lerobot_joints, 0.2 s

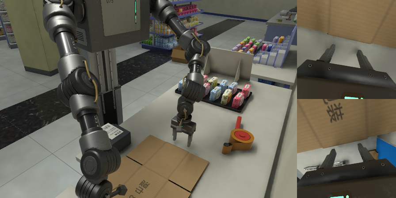R joints 60 21 -123 14 -46 29 4, 573 -467 804, 0 0 -100, 99 17 0, 68. L joints 58 2 -102 58 -62 -20 64, 480 58 802, 0 0 -100, -99 -17 0, 68. Torso joints 917. Base. Camera 931 -617 1494, -62 61 -49, 70 72 0
{"right_j1.pos": 59.9, "right_j2.pos": 20.6, "right_j3.pos": -123.1, "right_j4.pos": 14.0, "right_j5.pos": -46.1, "right_j6.pos": 29.4, "right_j7.pos": 4.4, "right_grip.pos": 62, "left_j1.pos": 58.3, "left_j2.pos": 2.3, "left_j3.pos": -102.1, "left_j4.pos": 58.4, "left_j5.pos": -61.8, "left_j6.pos": -20.3, "left_j7.pos": 64.5, "left_grip.pos": 62, "t1.pos": 916.8, "forward.pos": 0.0, "left.pos": 0.0, "turn_left.pos": 0.0}

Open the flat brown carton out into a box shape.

{"right_j1.pos": 59.3, "right_j2.pos": 20.0, "right_j3.pos": -128.2, "right_j4.pos": 13.7, "right_j5.pos": -42.2, "right_j6.pos": 32.5, "right_j7.pos": 9.1, "right_grip.pos": 62, "left_j1.pos": 57.8, "left_j2.pos": 1.8, "left_j3.pos": -102.4, "left_j4.pos": 57.2, "left_j5.pos": -61.0, "left_j6.pos": -20.2, "left_j7.pos": 63.7, "left_grip.pos": 62, "t1.pos": 916.8, "forward.pos": 0.0, "left.pos": 0.0, "turn_left.pos": 0.0}
